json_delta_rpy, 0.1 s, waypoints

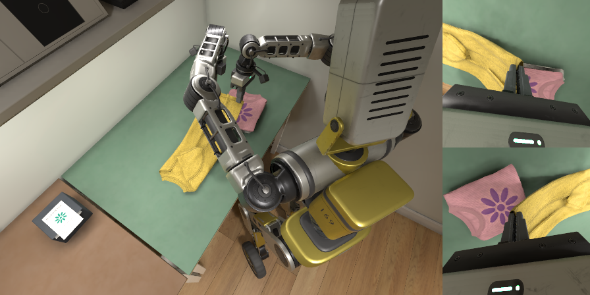R 450 49 928, -11 18 -98, -53 83 21, 3. L 558 119 928, -11 18 -98, 53 -82 -21, 4. Base. Camera -78 375 1595, 47 -21 -86, -44 -90 -2

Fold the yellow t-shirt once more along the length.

{"right": {"position": {"x": 7.2, "y": -12.5, "z": 2.0}, "rotation": {"roll": -0.3, "pitch": -0.3, "yaw": 0.0}}, "left": {"position": {"x": 7.2, "y": -12.5, "z": 2.0}, "rotation": {"roll": -0.1, "pitch": -0.2, "yaw": -0.1}, "grip": 0.06}, "base": {"forward": -0.2, "left": 0.1, "turn_left": 0.0}}
